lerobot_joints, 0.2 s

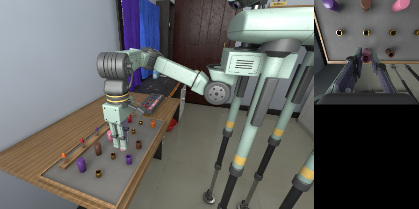R joints 9 108 -80 108 -70 93 -76, 530 343 99, 0 0 -100, -4 -100 0, 20. Torso joints 556. Base. Camera 312 681 419, 25 -87 -43, -96 -29 1
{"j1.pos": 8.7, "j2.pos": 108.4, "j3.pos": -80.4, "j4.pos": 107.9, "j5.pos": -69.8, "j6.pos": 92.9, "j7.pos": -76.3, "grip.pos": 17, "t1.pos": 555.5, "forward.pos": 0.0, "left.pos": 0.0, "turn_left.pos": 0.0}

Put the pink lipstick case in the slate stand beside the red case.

{"j1.pos": 17.5, "j2.pos": 107.7, "j3.pos": -77.6, "j4.pos": 113.6, "j5.pos": -68.7, "j6.pos": 93.9, "j7.pos": -78.8, "grip.pos": 13, "t1.pos": 555.5, "forward.pos": -0.1, "left.pos": 0.0, "turn_left.pos": 0.0}
